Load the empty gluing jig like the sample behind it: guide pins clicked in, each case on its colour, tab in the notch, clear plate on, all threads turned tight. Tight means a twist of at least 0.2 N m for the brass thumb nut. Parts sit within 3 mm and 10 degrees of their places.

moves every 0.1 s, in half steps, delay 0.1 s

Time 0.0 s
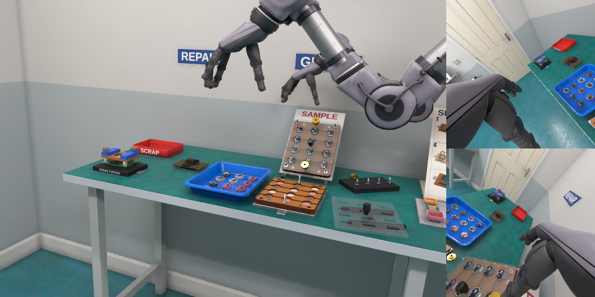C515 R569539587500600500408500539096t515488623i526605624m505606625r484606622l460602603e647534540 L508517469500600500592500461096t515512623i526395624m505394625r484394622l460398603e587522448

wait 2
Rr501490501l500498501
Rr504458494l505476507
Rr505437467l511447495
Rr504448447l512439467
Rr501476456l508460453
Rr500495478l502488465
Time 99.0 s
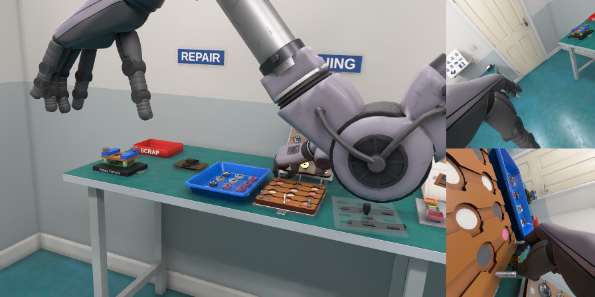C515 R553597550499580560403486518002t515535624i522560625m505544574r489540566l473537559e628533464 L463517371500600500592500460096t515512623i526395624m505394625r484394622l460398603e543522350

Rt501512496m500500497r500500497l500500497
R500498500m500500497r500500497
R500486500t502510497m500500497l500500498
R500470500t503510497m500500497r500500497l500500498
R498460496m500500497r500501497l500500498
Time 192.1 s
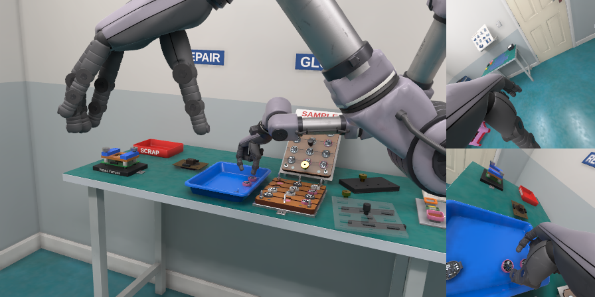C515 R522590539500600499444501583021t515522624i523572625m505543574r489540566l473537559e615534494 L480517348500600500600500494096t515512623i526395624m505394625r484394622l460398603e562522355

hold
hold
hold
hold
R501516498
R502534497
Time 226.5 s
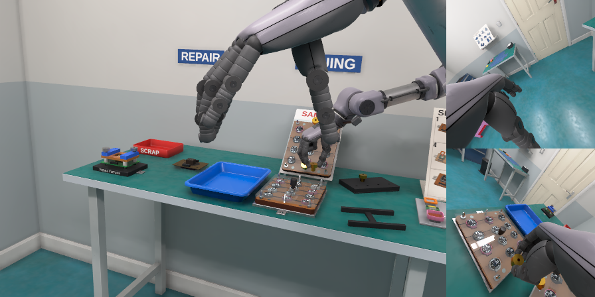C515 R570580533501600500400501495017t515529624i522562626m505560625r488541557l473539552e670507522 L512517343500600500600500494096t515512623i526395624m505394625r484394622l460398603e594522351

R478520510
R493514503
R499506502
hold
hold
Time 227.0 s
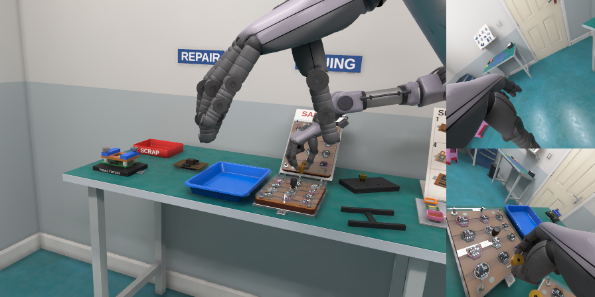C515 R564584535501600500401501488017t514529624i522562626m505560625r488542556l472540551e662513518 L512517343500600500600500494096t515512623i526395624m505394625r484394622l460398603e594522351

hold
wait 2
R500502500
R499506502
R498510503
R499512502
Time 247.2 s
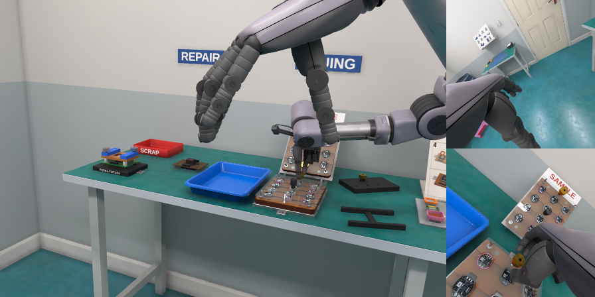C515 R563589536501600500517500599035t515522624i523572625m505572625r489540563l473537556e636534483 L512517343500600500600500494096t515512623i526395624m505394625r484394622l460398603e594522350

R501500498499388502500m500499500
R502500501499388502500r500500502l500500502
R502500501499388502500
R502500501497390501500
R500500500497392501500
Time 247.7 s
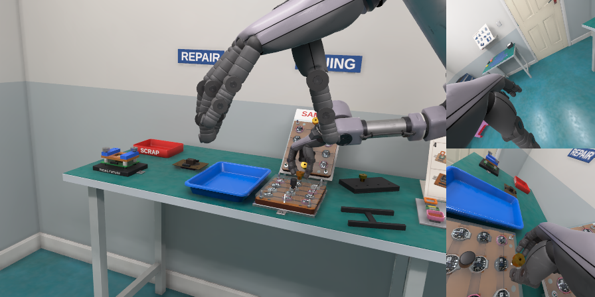C515 R563589535501600501433500574033t515523624i523571625m505571625r489540566l473537559e656532494 L512517343500600500600500494096t515512623i526395624m505394625r484394622l460398603e594522350

R499498502496396502500
R501498503496402502500
R501500506497406501500
R500500504497408501500
R498498503497410501500
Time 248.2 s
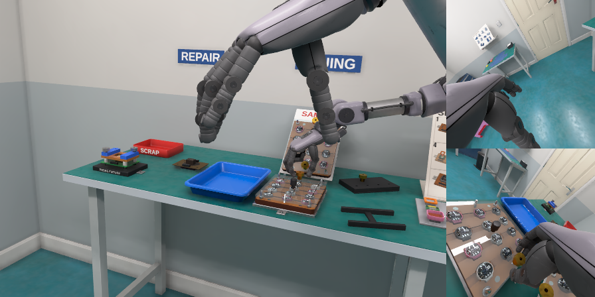C515 R564590536501600501401502485033t515523624i523571625m505571625r489540566l473537559e660517515 L512517343500600500600500494096t515512623i526395624m505394625r484394622l460398603e594522351

R498496503497408501500t500502500i500498500m500498500
R499498502497400501500t500505500i500495500m500495500
R496498502497392501500
R496496502497392498500t500504500i500495500m500495500
R498496499497400498500t500504500i500499500m500501500
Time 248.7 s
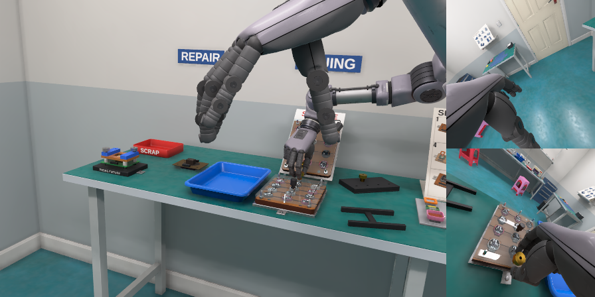C515 R564590537499600502443501418025t515527624i522567625m505567625r489540566l473537559e642515516 L512517343500600500600500494096t515512623i526395624m505394625r484394622l460398603e594522351

R500496496497438498500t500504500i500500499m500501500
R502496497498474496500t500504500
Rt500499500i500499500m500499500
Rt501511497i499492499m500493498r500500499l500500499
R498500499500508500500t502524491i499486497m500487495r500500497l500500498
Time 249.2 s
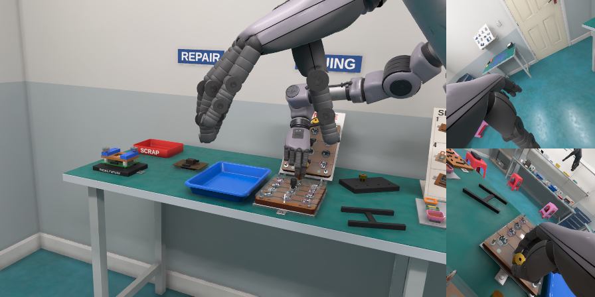C515 R564589536500600500478500403022t515530624i522567625m505567625r489540566l473537559e620511511 L512517343500600500600500494096t515512623i526395624m505394625r484394622l460398603e594522351

R500502500500544500500t504533485i499483494m500484493l500500497
R500502500500582500500i499484494m500487494r500500497
R501500498500602500500t504532486i499482494m500487495r500500497l500500498
R502500497500608500500t504531486l500500498
R499500497499602502500r500500497l500500498
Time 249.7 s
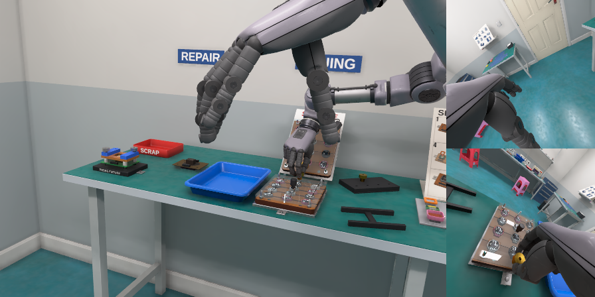C515 R564589536502600501428502431016t515533624i522565625m505563624r489540561l473537556e641515516 L512517343500600500600500494096t515512623i526395624m505394625r484394622l460398603e594522350

R499500497501598503500m500486494r500501497l500500498
R499500497501594503500
R498500496501594503500r500501498l500501498
R497500498501592503500
R497500498502598501500t506531486r500501498
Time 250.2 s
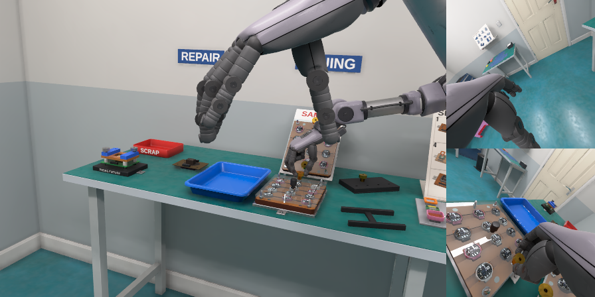C515 R564589536501600499400501509016t514533624i522565625m505563624r488541558l473538553e662518513 L512517343500600500600500494096t515512623i526395624m505394625r484394622l460398603e594522350

R497500498502604501500
R496500500503608499500r500501499l500501499
R497500501501612498500
R497500501501610498500
R496500502501614498500
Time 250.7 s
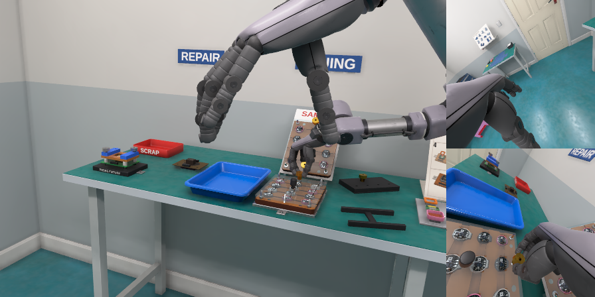C515 R563589535500600499448501586016t514533624i522565625m505563624r488542556l472539551e657532495 L512517343500600500600500494096t515512623i526395624m505394625r484394622l460398603e594522351

R496500502501614498500t506532485m500487494r500501500l500501499
R496500502502612497500
R498500503502612497500
R498500503501612498500
R499500502499610497500
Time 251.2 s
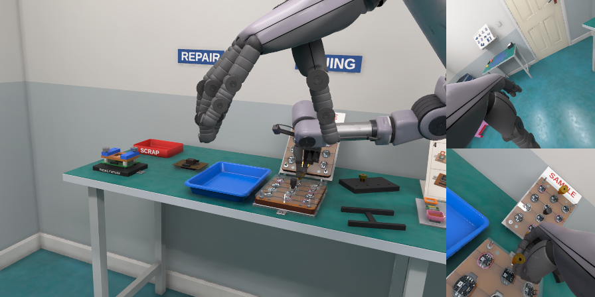C515 R563589536499600500544501590016t514532624i522564625m505563624r488543556l472540551e631533483 L512517343500600500600500494096t515512623i526395624m505394625r484394622l460398603e594522351

R501498503499610497500t505525490i499486495m500490496
R501498503499604497500t502509498i500495499m500496499
R501498503499592497500t501500500i500501500m500499500
Rt501499500m500501500
R501498498498482499500i500502500
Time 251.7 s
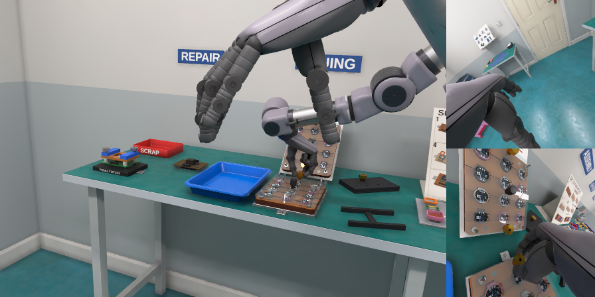C515 R563589536500600500597500522019t512530624i522565625m505565625r488543556l472540551e603518485 L512517343500600500600500494096t515512623i526395624m505394625r484394622l460398603e594522351

R502500497498428499500t501500500m500500499
R502502497500400500500t501498500i500503500m500501499
R501502498500392500500t501493500i501506500m500506500r500499503l500499503
R501500498500390500500t501492500i500505500m500507500r500499505l500499504
R501500498500390500500t501495500i500502500m500504501r500499505l500499504
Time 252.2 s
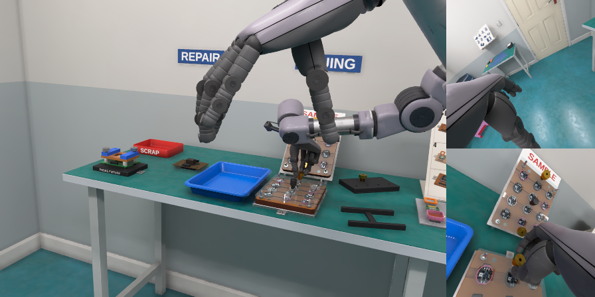C515 R563589536500600500560500580029t514526624i523570625m505569625r488543557l472539552e619529483 L512517343500600500600500494096t515512623i526395624m505394625r484394622l460398603e594522351

R501500498500388500500r500499505l500499505
R503500499500388500500i500499500m500498500r500499505l500499504
R503500499500388500500r500498504l500499504
R502500501499392502500m500499500r500499503
R500502500499388502500
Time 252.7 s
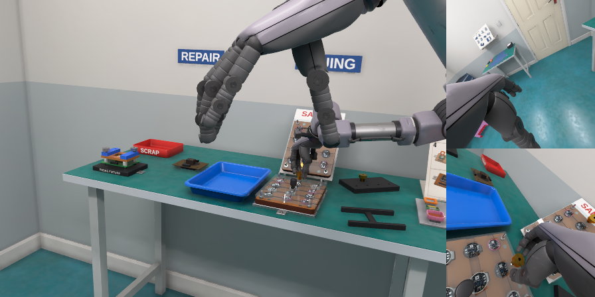C515 R563589535501600500466500594033t515523624i523571625m505570625r489540565l473538559e648535487 L512517343500600500600500494096t515512623i526395624m505394625r484394622l460398603e594522350

R502500501499388502500
R502500501499392502500
R501500503497396501500
R500500504497400501500
R501500506497406501500
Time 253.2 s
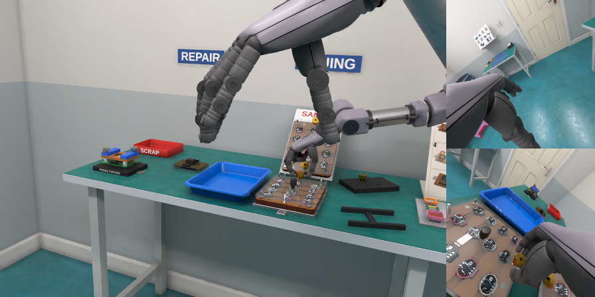C515 R564590535501600501401501516033t515523624i523571625m505570625r489540566l473538559e663521509 L512517343500600500600500494096t515512623i526395624m505394625r484394622l460398603e594522350

R500498504497408501500
R500498504497408501500
R497498505497406501500t500502500i500498500m500498500
R498498503497400501500t500504500i500495500m500495500
R496498502497394501500t500504500
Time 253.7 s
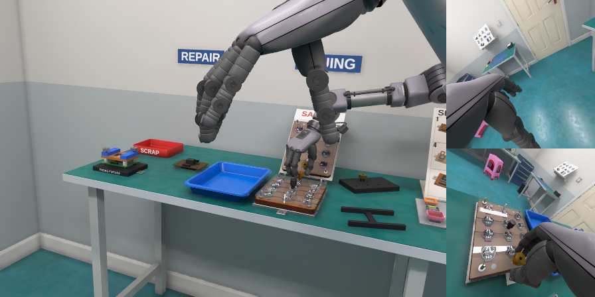C515 R564590536501600501417501445031t515523624i523570625m505569625r489540566l473538559e653515517 L512517343500600500600500494096t515512623i526395624m505394625r484394622l460398603e594522351

R496496502498392499500t500504500i500495500m500495500
R498496499497402498500t500504500i500499500m500499500
R500496496497440498500i500500499m500501500
R502496497498478496500t500504500
Rt500499500i500499500m500499500
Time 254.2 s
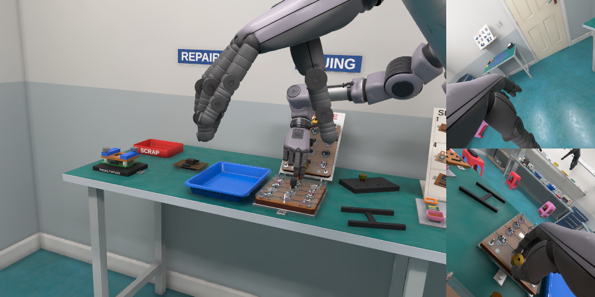C515 R563589536499600500477500403023t515529624i522567625m505566625r489540566l473538559e622512511 L512516343500600500600500494096t515512623i526395624m505394625r484394622l460398603e594522351

Rt501512496i499492498m500492497r500500498l500500499
R498500499500510500500t502518494i499489498m500489496r500500497l500500497
R499502502500546500500t501514496i499493498m500492497
R499500502500584500500t502518494i499491498m500491497r500500497
R500500500500604500500t502521492i499489496m500490496r500500497l500500498
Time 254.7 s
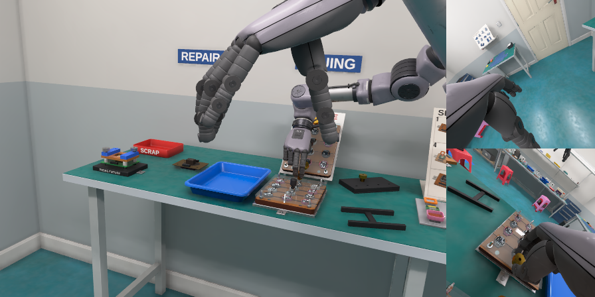C515 R564589536501600501450501414017t515532623i522565625m505563625r489540563l473538556e633514514 L512517343500600500600500494096t515512623i526395624m505394625r484394622l460398603e594522350

R501500498500610500500t503524491i499487496m500489496l500500498
R501500498501602503500t504527489i499485495m500487494r500500497l500500498
R498500499501596503500t505530487i499484495m500485494l500501498
R498500499501594503500t507530487r500501497l500501498
R498498499501594503500t509530487l500501498
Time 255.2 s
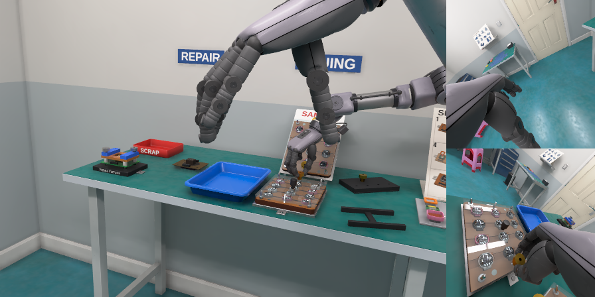C515 R564589536502600500403502477016t510532623i522563625m505563625r489540559l473538554e657516516 L512517343500600500600500494096t515512623i526395624m505394625r484394622l460398603e594522350

R498498499501596503500m500485493r500501498l500501498
R497500501502600501500t512530487r500501498
R500500500500484500500
Rt514531486r500501499l500501499
hold
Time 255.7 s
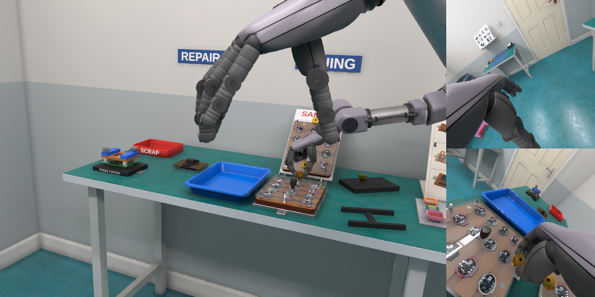C515 R564589536501600499402501522016t511532623i522563625m505563625r488542556l472539551e663523507 L512516343500600500600500494096t515512623i526395624m505394625r484394622l460398603e594522351

hold
Ri499483494m500487494
R499500497500504500500t510534483i498481492m500485492
R498498499500516500500t510537480i498479491m500483491
R497498501500530500500t510538480
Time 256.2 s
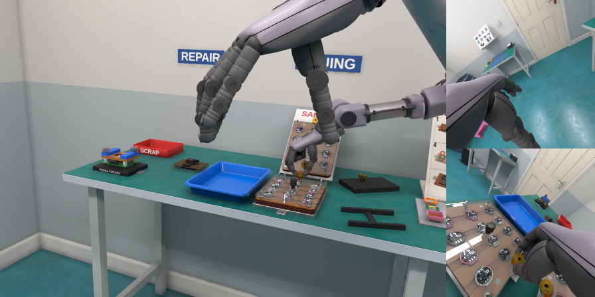C515 R564589536501600500401501516016t513533623i522564625m505562624r488543556l472540551e663521510 L512517343500600500600500494096t515512623i526395624m505394625r484394622l460398603e594522351

R497496501500540500500
R497496501501542498500t512538480
R497496501501542498500t514538479m500482491
R497498501500540500500
R498498499500540500500m500485493
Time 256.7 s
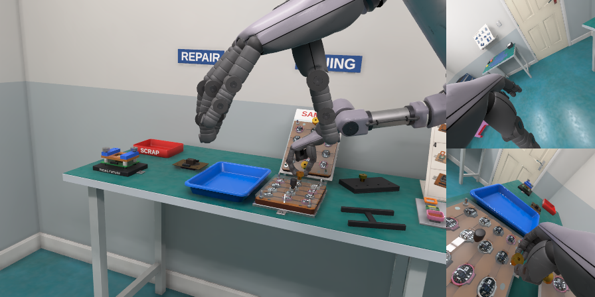C515 R564589536501600499411501545014t510533623i522564625m505560624r488543556l472540551e663525505 L512517343500600500600500494096t515512623i526395624m505394625r484394622l460398603e594522351

R498496499500538500500
R497498498500526500500
R492496495500512500500t514536480i498476490m500491495
Ri498474489m500500501
Rt513535480i498473489m500506504
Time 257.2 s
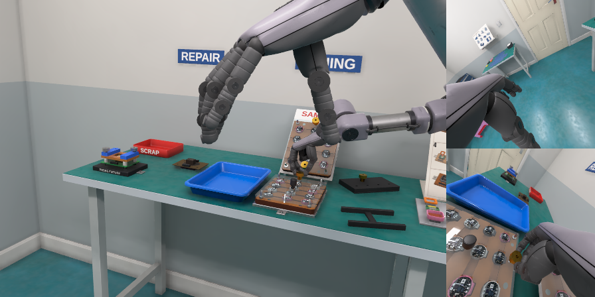C515 R565589537501600500423501563006t513536622i522566625m505548618r488543556l472540551e661528500 L513517343500600500600500494096t515512623i526395624m505394625r484394622l460398603e594522351

R497500498
hold
hold
R492498495t511533482i498475490m500492495
R497500498500500500500
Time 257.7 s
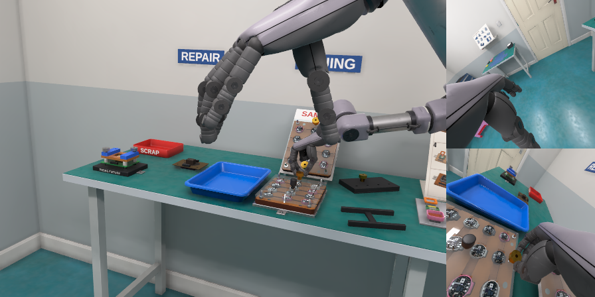C515 R565589537501600500423501563009t515536622i522566625m505554622r488543556l472540551e662528500 L513517343500600500600500494096t515512623i526395624m505394625r484394622l460398603e594522351

hold
Rm500499499
hold
R498500499500500500500
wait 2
Rt510535481i497469488m500496499
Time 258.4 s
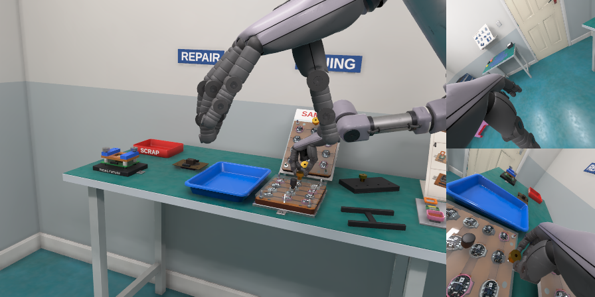C515 R566589537501600500423500563004t516537622i522566625m505546617r488543556l472540551e663528501 L512517343500600500600500494096t515512623i526395624m505394625r484394622l460398603e594522351

hold
R493498496t506520492i498482495m500498500
R486498492t501501499i500498499m500502500
R483496489497500501500t500499500i500501499
R485496490497500501500m500503500
Rt503501499i500501499
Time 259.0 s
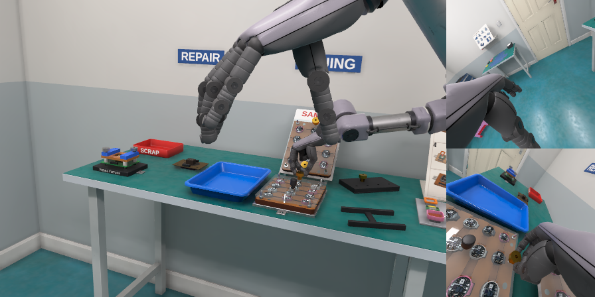C515 R565589537501600500423501564007t513534623i522567625m505546617r488543556l472540551e661528500 L513517343500600500600500494096t515512623i526395624m505394625r484394622l460398603e594522351

Ri500502500m500504501
R493500493497484501500t504499499i500505500m500507502
R493500493497454501500t504492501i501508501m500521507r500498504l500498504
R492498495499444502500t503489501i501507500m500530509r500497506l500499504
R490498494499466502500m500536511r500497507l500499504
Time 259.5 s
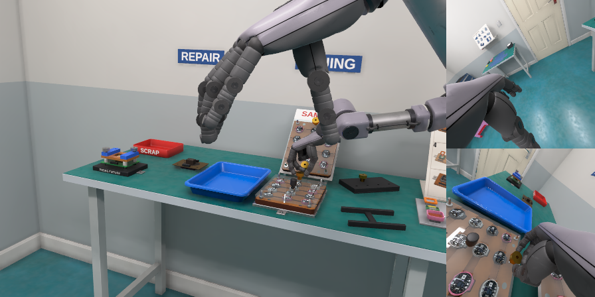C515 R565589537502600499415502552015t516530623i523572625m505547615r488542556l472540551e662526503 L513517343500600500600500494096t515512623i526395624m505394625r484394622l460398603e594522351

R488500493499488502500t499496501i500501500m500536510r500499506l500499505
Ri500499500m500509503
Ri500497501m500493500r500501503l500499504
Ri500497500m500488499
Ri500497500
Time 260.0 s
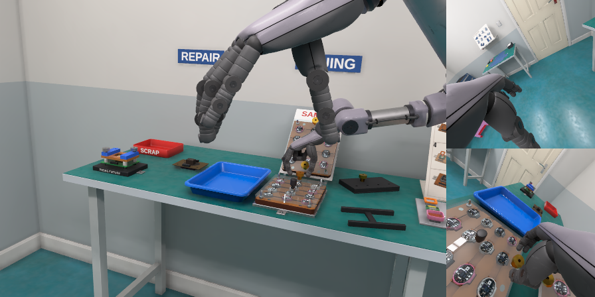C515 R563589536501600499408501539041t516521624i523575625m505580626r489540565l473538558e663524506 L512517343500600500600500494096t515512623i526395624m505394625r484394622l460398603e594522350

R503502502
hold
R503500502
hold
hold
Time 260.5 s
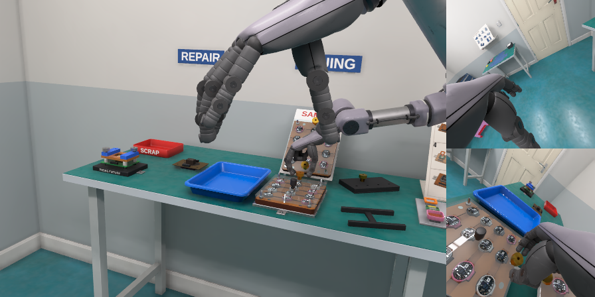C515 R564589536501600499408501539036t516522624i523572625m505573625r489540566l473538560e663524506 L512517343500600500600500494096t515512623i526395624m505394625r484394622l460398603e594522351

R498500499
R496500495i500498500m500498500
Rt499504500i500495500m500495500
Rm500495500
Rt500504500i500495500m500495500
Rt500504500i500495500m500495500
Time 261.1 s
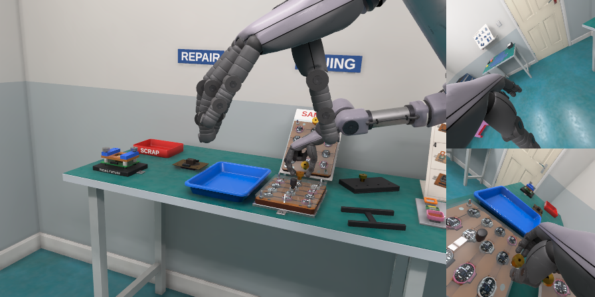C515 R563589536501600500408501539028t515525624i522568625m505568625r489540566l473538560e663524505 L512517343500600500600500494096t515512623i526395624m505394625r484394622l460398603e594522351

Rt500504500i500495500m500495500
Rt500504500i500495500m500495500
Rt500504500i500499500m500499500
Rt501507498i500496498m500496498
Rt502524492i499488496m500488495r500500498l500500498
